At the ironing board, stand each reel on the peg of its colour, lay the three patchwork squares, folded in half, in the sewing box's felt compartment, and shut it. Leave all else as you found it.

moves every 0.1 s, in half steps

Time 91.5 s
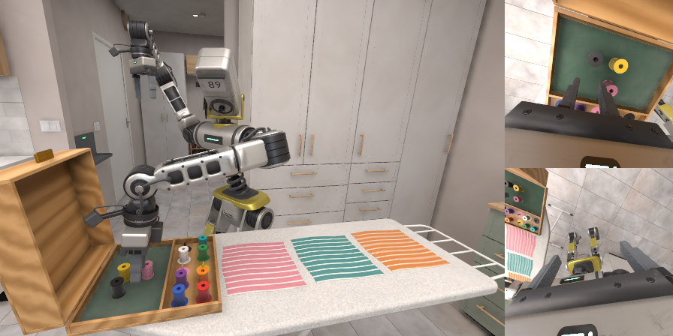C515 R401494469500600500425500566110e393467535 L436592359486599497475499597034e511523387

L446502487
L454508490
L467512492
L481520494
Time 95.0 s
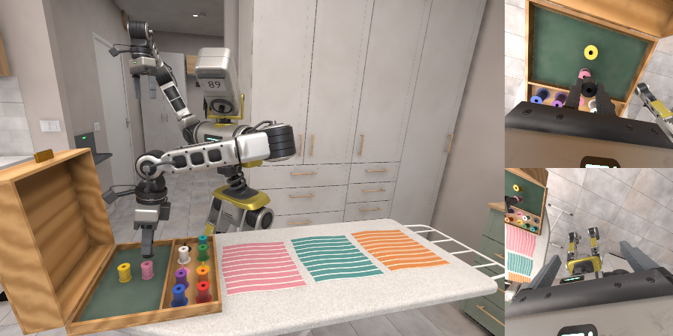C515 R401494469500600500425500566110e392467535 L438586376486599496475500597025e515519387

L534500556e535486505
L534500556
L532500556
L532500556
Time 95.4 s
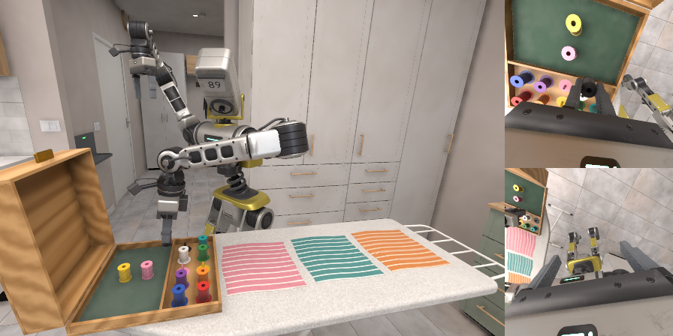C515 R401494469500600500425500566110e393467535 L445586389486599496475500597025e522518388

L533500554
L531502550
L524504543
L516508530
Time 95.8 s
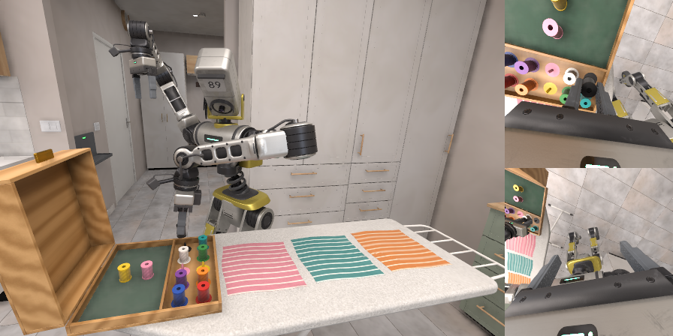C515 R402494469500600500425500566110e393467535 L451587399486599496475500597025e528518389

L510510517
L505514507502502500500
L502514502
L500514500
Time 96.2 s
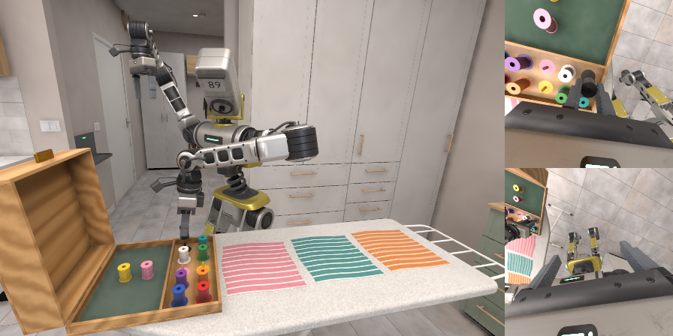C515 R401494469500600500425500566110e393467535 L452590401486599497476499597025e529519389

L500512500
L500508500
L500504500
hold
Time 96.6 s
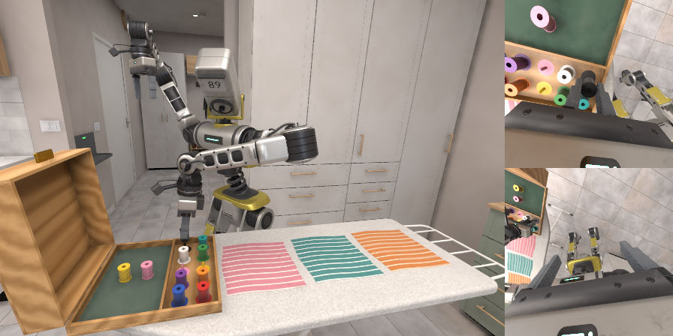C515 R401494469500600500425500566110e393467535 L452591401486599497476499597025e528520389

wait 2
L500502500
L498506500e494492501
L498508500498498498500e492492499
L500506500
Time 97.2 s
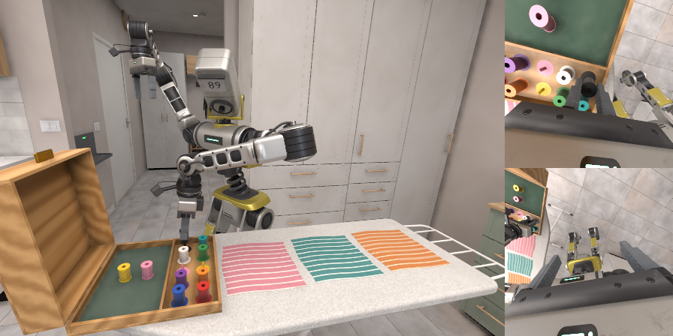C515 R401494469500600500425500566110e393467535 L451592401486599497475500597025e527519389

L500508502
L500512502
L500512500
L500510500
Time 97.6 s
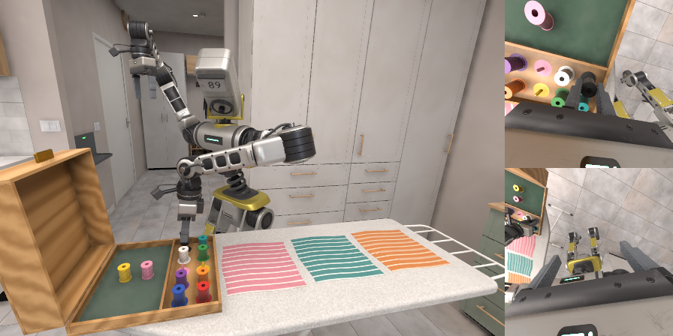C515 R401494469500600500425500566110e393467535 L451595401487599496475500597025e526520389

L500510500
L500512500
L500512500
L500512500
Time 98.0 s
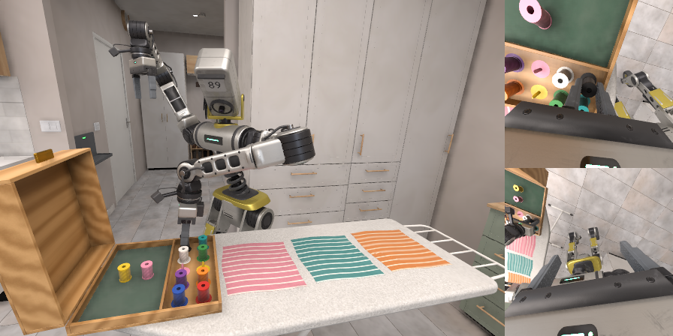C515 R401494469500600500425500566110e393467535 L451597401487599496475500597025e526521388

L500510500
L500510500
L500510500
L500510500
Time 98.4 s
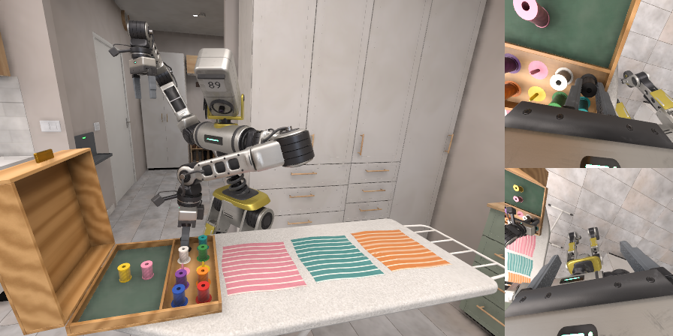C515 R401494469500600500425500566110e393467535 L451600401487599496475500597025e525522388

L500506500
hold
L500502500
hold
L500502500500500500510
L500502500500500500509
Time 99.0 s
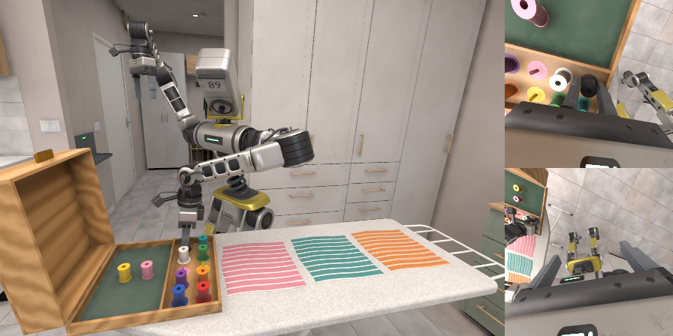C515 R401494469500600500425500566110e393467535 L451600401487599496475500597035e525523388

hold
hold
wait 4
L500482500
L500466498
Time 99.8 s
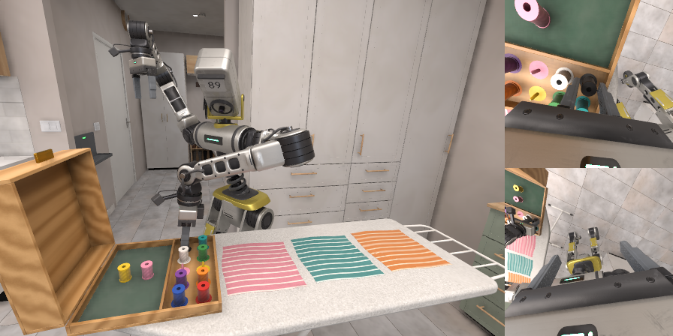C515 R401494469500600500425500566110e393467535 L451598401487599496475500597034e526522388

L497464494
L494470489
L487478476
L481488464
